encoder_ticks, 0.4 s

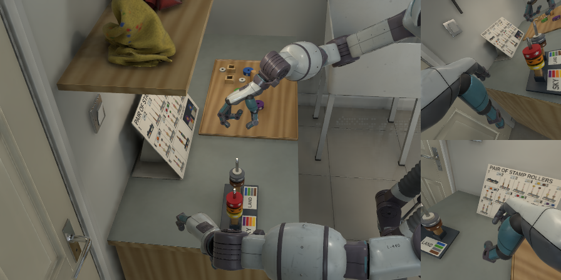R joints 52 33 -46 111 32 -68 59, 698 -20 153, 3 39 -92, 100 4 4, 34, tips 23 20 139, 23 96 141, 9 54 93. L joints 64 64 -55 74 119 -48 -61, 765 485 145, 17 -18 -97, -67 70 -25, 119, tips 22 14 152, 30 -130 154, 6 -130 154. Torso joints 527. Base. Camera 601 1229 1225, 12 -73 -67, -99 -12 -4
2641,2427,1527,3312,2414,1270,2716,34,23,20,139,23,96,141,9,54,93,2782,2778,1424,2890,3397,1501,1353,119,22,14,152,30,-130,154,6,-130,154,527,0,0,2048

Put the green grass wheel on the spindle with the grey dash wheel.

2561,2540,1597,3328,2406,1318,2765,34,24,20,139,23,96,141,9,54,92,2783,2779,1424,2891,3396,1501,1354,119,22,14,152,30,-130,154,6,-130,154,526,0,0,2048
